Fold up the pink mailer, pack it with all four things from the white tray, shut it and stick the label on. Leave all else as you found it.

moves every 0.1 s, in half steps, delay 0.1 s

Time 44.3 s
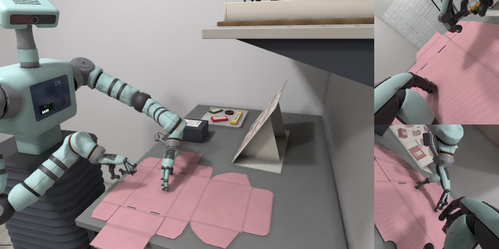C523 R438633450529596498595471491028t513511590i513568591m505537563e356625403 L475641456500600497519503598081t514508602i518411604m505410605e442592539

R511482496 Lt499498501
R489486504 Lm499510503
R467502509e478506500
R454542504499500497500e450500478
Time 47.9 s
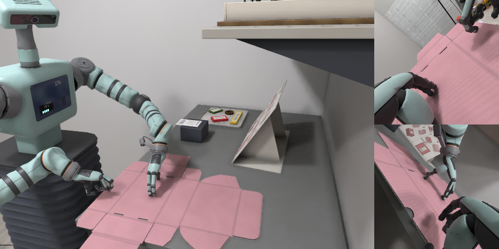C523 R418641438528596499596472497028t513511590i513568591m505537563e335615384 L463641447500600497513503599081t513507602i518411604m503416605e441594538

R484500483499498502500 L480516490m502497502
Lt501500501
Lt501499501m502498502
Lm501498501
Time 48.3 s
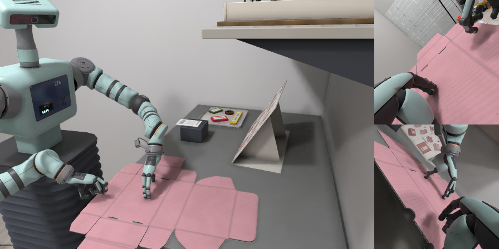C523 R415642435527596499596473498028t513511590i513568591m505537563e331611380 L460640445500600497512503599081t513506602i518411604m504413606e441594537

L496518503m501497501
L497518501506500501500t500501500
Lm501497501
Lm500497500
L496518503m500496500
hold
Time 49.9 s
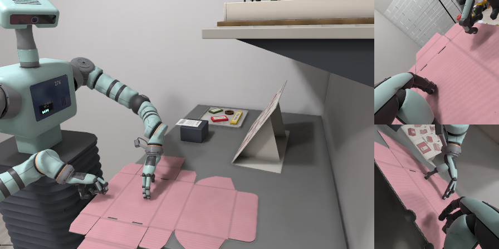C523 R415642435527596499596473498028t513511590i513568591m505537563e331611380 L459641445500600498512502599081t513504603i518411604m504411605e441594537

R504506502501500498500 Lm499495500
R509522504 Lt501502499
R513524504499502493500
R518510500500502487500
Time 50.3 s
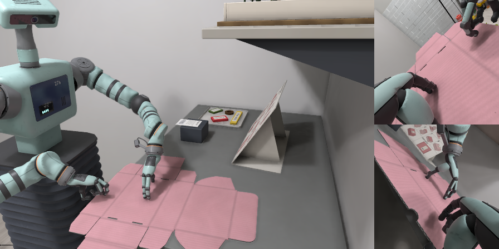C523 R416644435528596500596472498028t513511590i513568591m505537563e331612381 L459641445500600498512502599081t513505603i518411604m504409605e441594537

R517496497500500487500 Lm500497500
R511486496500500491500
R504480497500500491500e501494494 Lt502502500m500497501
R503478499499500488500 Lm499498501
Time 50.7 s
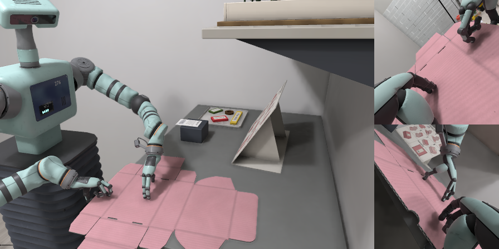C523 R420644435536593499593464497028t513511590i513568591m505537563e330613383 L459641445500600498512502599081t513505602i518411604m504409605e441594537

R505474498499500484500
R504464495499500475500
R503462495500500469500 Lm500498501
R502468496499500466500 Lm500499501
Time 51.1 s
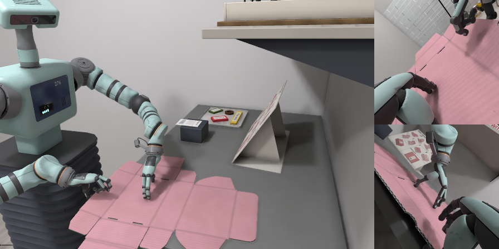C523 R421638434548587499587452498029t513510591i513568591m505537563e327612382 L459641445500600498512502599081t513505602i518411604m503409605e441594537

R504474497499500466500 Lt502502500
R505476498499500471500
R515474496499500479500e499502502 Lm501500501
R531470491499500493500t499502499
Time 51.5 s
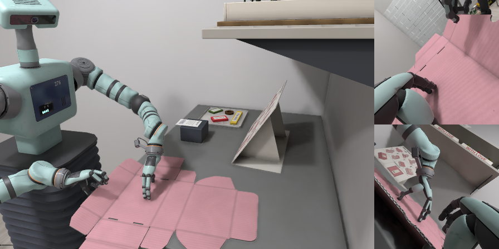C523 R422632434568573498573432498030t513510591i513568591m505537563e320612385 L459641445500600498512502599081t513504602i518411604m503409605e441594537

R545470486499500502500
R552474485499500506500t499502499 Lt503502500m502501501
R553480486501500507500t499502499 Lm503502501
R556488485501500507500
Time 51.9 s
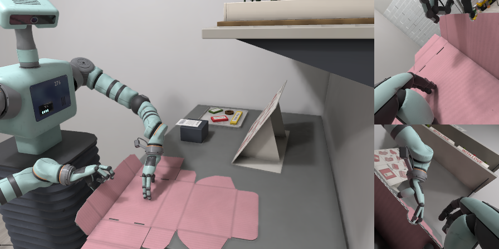C523 R430626431570572498572430498029t513511590i513568591m505537563e328612382 L459641445500600498512502599081t513504602i518411604m502408605e441594537

R556496485499500511500e562490481
R554508484499500521500 Lm504503501
R552516485500500529500 Lm504504501
R549524486500500531500
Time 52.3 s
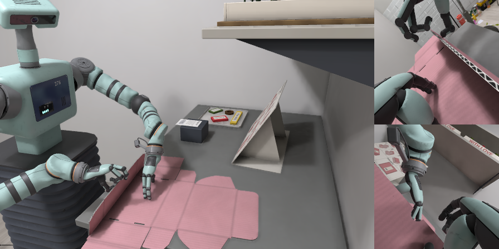C523 R441626428562578499578438498028t513512590i513568591m505537563e341610379 L460641445500600498512502599081t514504602i518411604m502408605e441594537

R528516492
R488490503499500493500t499500500 Lm504505501
R454476513499500475500e440514509 Lm504505502
R431480520499500471500e416518517
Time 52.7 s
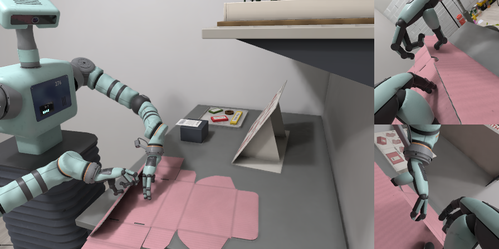C523 R446628427554584499584446498027t513512590i513568591m505537563e347609378 L460641444500600498511502599081t515505602i518411604m503409604e441594537

R422494524498500472500t500499500e406518526 Lt501502500m503506502
R421514526498500481500e407514531 Lt500501501
R436520522498500490500t500499500
R468512511 Lt499500500
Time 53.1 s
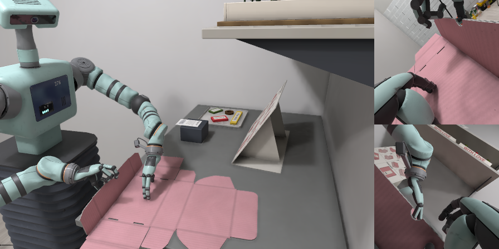C523 R430627431569572498572431498028t512512590i513568591m505537563e328612382 L459641445500600498512502599081t515506602i518411604m505409605e441594537

Lm501506502
hold
hold
Lt498499500
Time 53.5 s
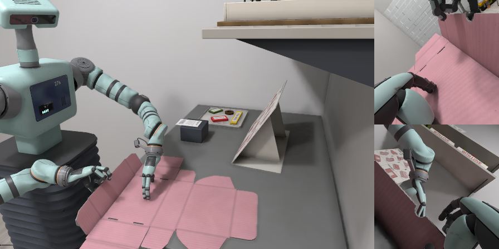C523 R426628432570571498571430498028t512511590i513568591m505537563e323612384 L459641444500600498512502599081t515507602i518411604m505409605e441594537

R499498502
Lm500507502
R499498502 Lt497499500
hold
Lm500507503
hold
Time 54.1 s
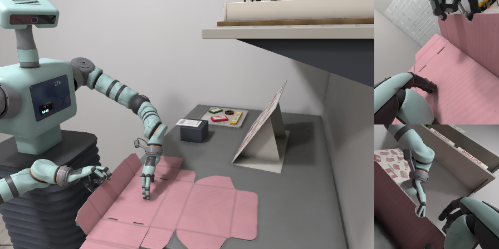C523 R425628432570571498571430498028t512511590i513568591m505537563e323612384 L459641445500600498512502599081t515507602i518411604m504409605e441594537

Lm500508503
Lm500508502
R502498501 Lt497499500
hold
Lm500508502
hold
hold
Lt496499500
Lm500509502
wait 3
Lm500509501
R497500479502496501500t502495504i500506504
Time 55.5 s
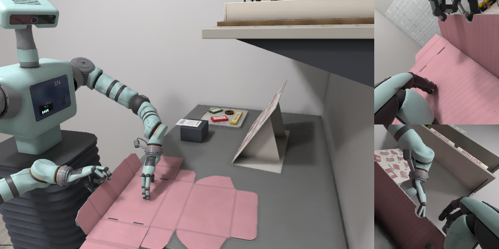C523 R425628432570571498571430498028t512511590i513568591m505537563e323612384 L459641444500600497512503599081t514507602i518411604m503410605e441594537

R488502437501492503500t500490510i499511511
R482504407500490504500t500487513i500515513e465412439 Lm500509502
R482506398500490504500t500485509i500514507e463408447
R490502402500490504500t501489503e468422465 Lt496498500
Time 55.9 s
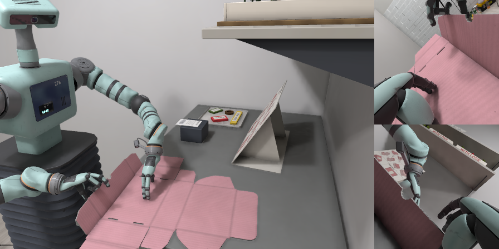C523 R423629420569572502572431502044t513502600i512581603m505537563e318601375 L459641444500600498512502599081t514507602i518411604m503410605e441594537

R500494407498492504500t500494500i501503499e477440478
R518486426499496502500t499496499e498460481
R538474458499498502500i500501500e528474478
R552468485499500502500e551476471
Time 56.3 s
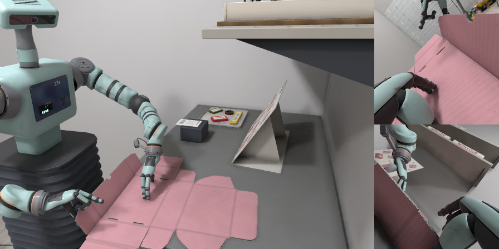C523 R423628401567574506574433506058t513490604i513586605m505537563e314587369 L459641444500600498512502599081t514507602i518411604m503410605e441594537

R557470501498502504500e566472469
R559472515500502509500 Lm501510503
R557476530499500515500t500502501
R548484543498500519500 Lt496498500
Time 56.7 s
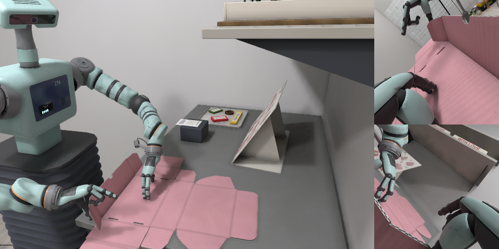C523 R435623400564576506576435506062t512488603i513589604m505537563e328581363 L459641444500600498512502599081t513507602i518411604m503410605e441594537

R537490551497500521500
R523496558498498519500t501503501
R509502564500498513500
R497508563501500512500e540526510
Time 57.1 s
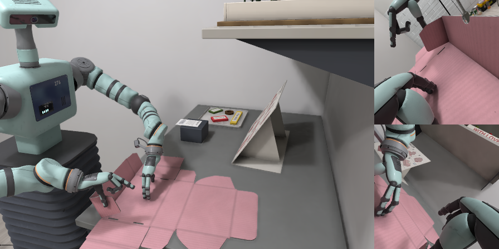C523 R443621411554584504584446508061t512489603i513589604m505537563e345578361 L459641444500600497512503599081t513507602i518411604m504410605e441594537

R485514559500500509500t502502501e528530511
R474524554500500504500e511538514
R466530543
R479522525500500509500t502499500
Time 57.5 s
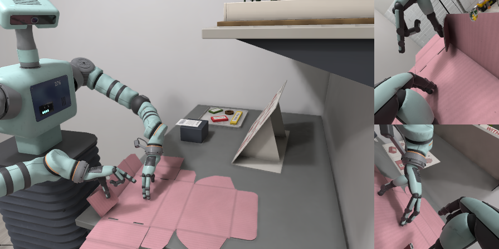C523 R440625423548587504587451508059t512492604i513589604m505537563e350585364 L459641444500600497512503599081t513507602i518411604m504410605e441595537

R508506502498498523500
R528494483497494534500t502497499 Lt497499500
R535486473497494539500t502497499
R529484458495492538500t500498499
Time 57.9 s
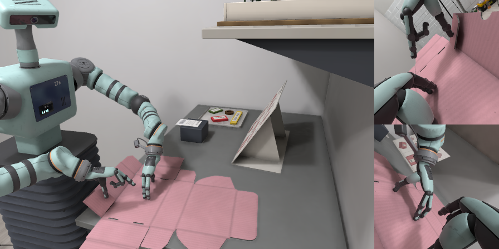C523 R439628424535594504593465511059t514491604i513589604m505537563e356582363 L459641445500600497512503599081t512507602i518411604m503410605e441595537

R516486434496486536500t499499500
R503488415496484531500 Lt497499500
R493490408496484527500
R492492429497488521500 Lt498499500
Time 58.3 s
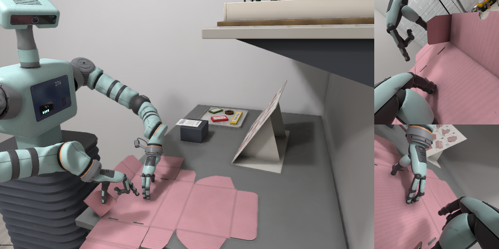C523 R442626411509600502597491520061t513489603i513589604m505537563e361564360 L459641444500600497512503599081t513507602i518411604m504410605e441595537

R497494470 Lm500509502
R500498496
hold
hold
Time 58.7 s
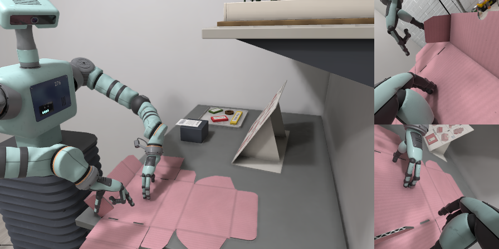C523 R441625401500600500597500526061t513490603i513589604m505537563e359557359 L459641444500600497512503599081t513507602i518411604m504411605e441595537

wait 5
Lt499499501
hold
Lm500508501
hold
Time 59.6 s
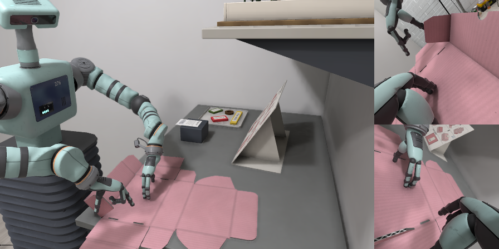C523 R441625401500600500597500526060t513490603i513589604m505537563e359557359 L459641444500600497512503599081t513507602i518411604m503411605e441594537

hold
R501498503
hold
Lm500508502
Lt500499500
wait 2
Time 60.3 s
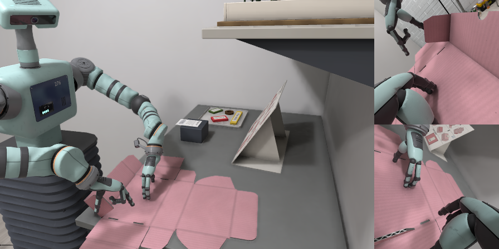C523 R441625401500600500597500526060t513490603i513589604m505537563e359558359 L459641444500600498512502599081t513507603i518411604m503411605e441594537

Lm500508503
hold
hold
hold
hold
Lm500507502
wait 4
Lt500499500
R505498498500496500500t500507501i500498501
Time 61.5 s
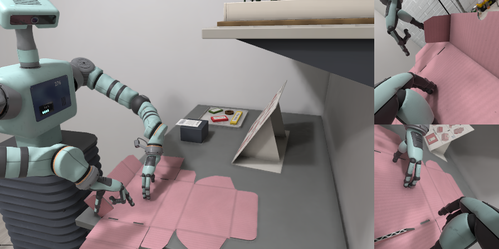C523 R441625401500600500597500526060t513490603i513589604m505537563e359558359 L459641444500600497512503599081t513507603i518411604m503410606e441594537

R529500485500486500500t500510499i500492501
R558502472500474500500t500513494i500489497
R571504463500470500500t500513487i500488491 Lt501500500m501507501
R571504463499470497500t500510488i500491488
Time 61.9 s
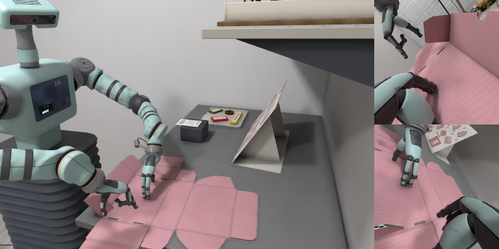C523 R447625398500600500593500536046t513500603i513580606m505537563e363558360 L459641445500600497512503599081t513507603i518411604m503410606e441594537

R561508465503472493500t499503494i500493489
R550516464506474487500t499502497i500497494
R542522463509478482500t499500499i500500499 Lt500499500m500507502
R538526463511480481500t500507498i500495500m500500498
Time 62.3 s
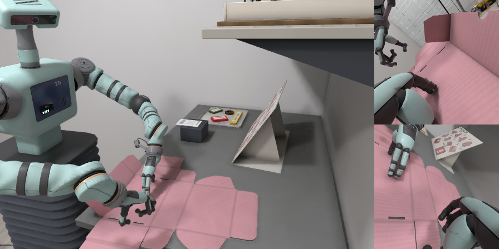C523 R462628390504600504584495555031t513509592i513569592m505537563e372567364 L459641444500600498512502599081t514507602i518411604m504411605e441594537

R538528463511480481500t500501499i500499499m500500499
R534528465511482481500t501506499i501494497m500500499 Lm500507502
R520518481508490488500t500498500i500501499m500500501
R507506495503496495500 Lm499507502
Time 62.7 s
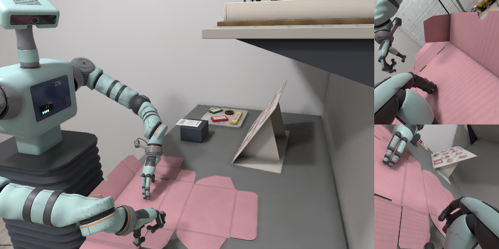C523 R470634382516598515573478565026t513513590i513566591m505537562e379580371 L459641444500600498512502599081t513507602i518411604m504410605e441594537

R500498500
hold
hold
hold
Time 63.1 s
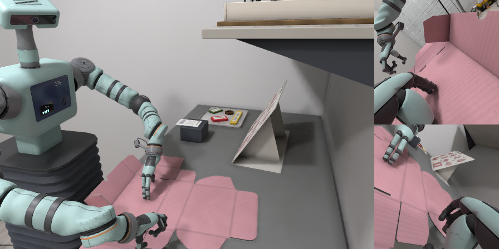C523 R471635381518597517571475566028t513511590i513567591m505537563e380582372 L459641444500600498512502599081t513507602i518411604m503410605e441594537

hold
hold
Lm500507503
hold
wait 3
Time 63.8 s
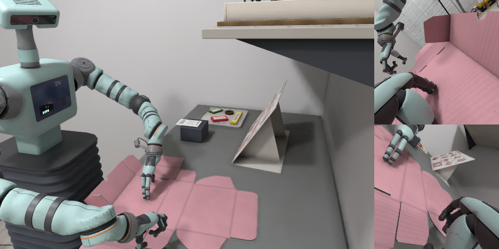C523 R471635381518597517571475566028t513511590i513567591m505537563e380582372 L459641445500600497512503599081t513507602i518411604m504410606e441594537

Lm500507502
R503514504 L500518504t501500500
R505544509501500498500 L500520504
R504554511502500496500
R502540510503500495500 Lt501499500m499507501
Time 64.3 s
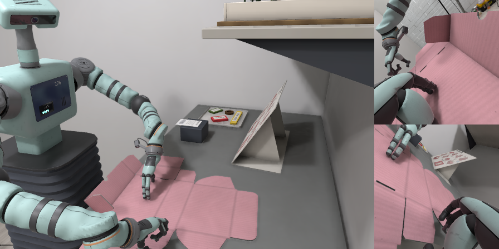C523 R472641382519597518571474566028t513511590i513567591m505537563e381585374 L459641444500600497512503599081t513507602i518411604m504411606e441595537

R503518512506500492500
R506504520510500489500
R505490522511500487500
R501474512510500489500e487514500
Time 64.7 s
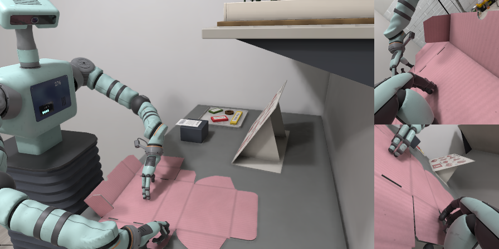C523 R473645386525594523568466564028t513511590i513567591m505537563e381590377 L459641444500600497512503599081t513508602i518411604m503411605e441594537

R500464504513500486500e484518501 Lm499506502
R499462506518500480500e483526507
R499464506523500475500e484534515
R498470504524500474500e491542524
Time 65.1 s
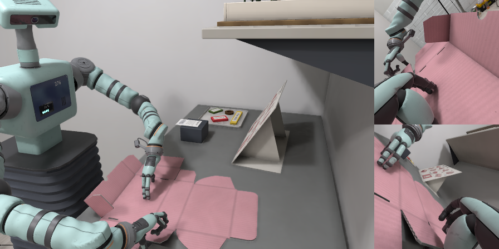C523 R473637387537586534563450559029t513511590i513567591m505537563e377594377 L459641444500600497512503599081t513507602i518411604m503411605e441594537

R498476504523500475500e495542529 Lm499506503
R500476509520500476500e500534527
R503474521514500485500e498528523 Lt502499501
R509470536504500495500t501501500e494520517
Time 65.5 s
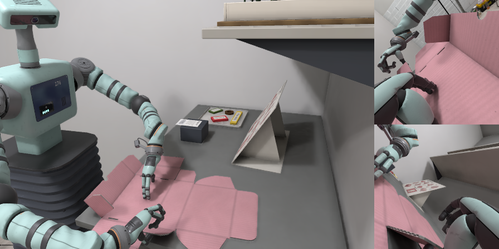C523 R473632389551572547552430549029t513511591i513567591m505537563e375603382 L459641444500600497512503599081t513507602i518411604m503410605e441594537

R515472547498500504500
R517476553496500505500 Lt502499500
R518486555494500508500t501500500
R517496557490500511500
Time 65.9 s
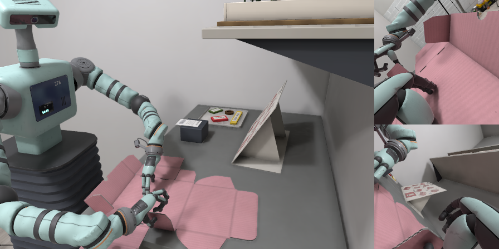C523 R476626399550574546554432550028t513511591i513567591m505537563e374606384 L459641444500600497513503599081t513507602i518411604m503411606e441594537

R518506555486500515500
R518518551481500522500
R516528545480500524500
R515536538477500525500 Lm500505501
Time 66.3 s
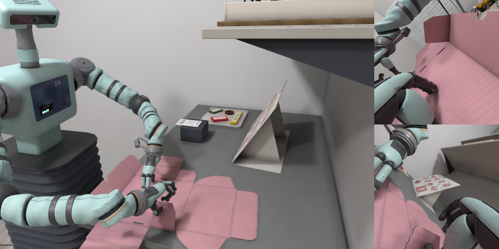C523 R479630411539585536562447558028t513511591i513567591m505537563e377603384 L459641444500600497513503599081t513507602i518411604m503410606e441594537

R511542532482500520500
R508548524489500513500
R503520508498500504500
R494470486509500491500
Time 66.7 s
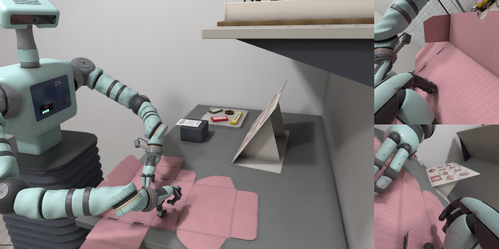C523 R481639416528592527567461563028t514511591i513567591m505537563e382601386 L459641444500600498512502599081t514507602i518411604m504410605e441594537

R485438466516500481500t499499499 Lm499506502
R478432458518500477500
R471436455518500480500t499499500
R465440452518500480500
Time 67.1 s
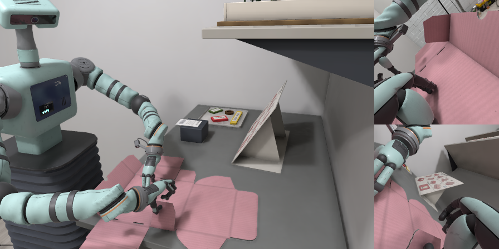C523 R477627409540584536562446558028t513511590i513567591m505537563e377602383 L459641444500600498512502599081t514507602i518411604m504410605e441594537

R458446453515500483500
R449452458513500486500
R455464469509500491500
R478482485504500495500 Lm499506503
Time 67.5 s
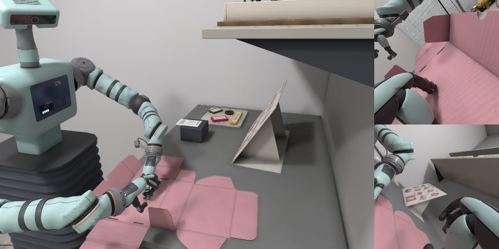C523 R468615400549575544555434551029t513511591i513567591m505537563e366603378 L459641444500600498512502599081t514507602i518411604m504410605e441594537

hold
hold
hold
hold
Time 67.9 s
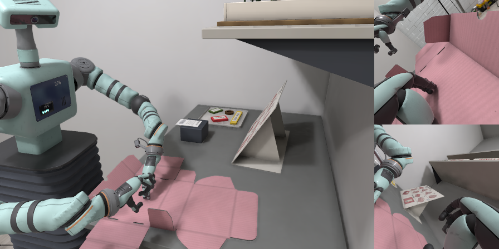C523 R467614399550574545554433550029t513511591i513567591m505537563e363604377 L459641444500600497512503599081t513507602i518411604m504410606e441594537

hold
R501500498
hold
Lm499505502
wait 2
Lm499505501
hold
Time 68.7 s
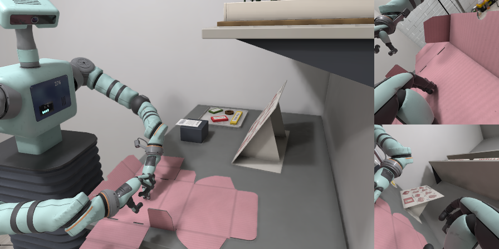C523 R467614399550574545554433550029t513511591i513567591m505537563e363604377 L459641444500600497512503599081t513507602i518411604m504410606e441594537

Lt503499500
hold
hold
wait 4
R474516472491494509500 Lm498506503
